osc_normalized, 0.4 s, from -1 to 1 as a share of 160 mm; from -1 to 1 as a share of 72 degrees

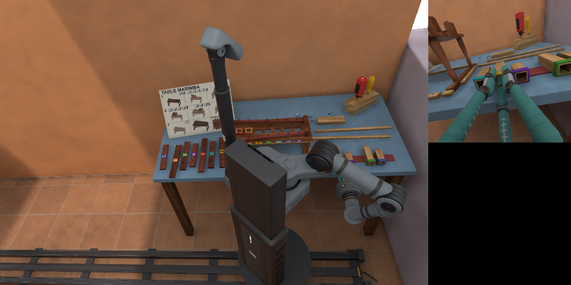R 434 -62 40, 70 71 0, 62 -61 50, 16. Base. Camera -547 -501 1329, 36 58 -73, 75 -64 -15

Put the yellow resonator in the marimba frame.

[0.000, 0.000, 0.000, 0.000, 0.000, 0.000, 1.00, 0.000, 0.000, 0.000]
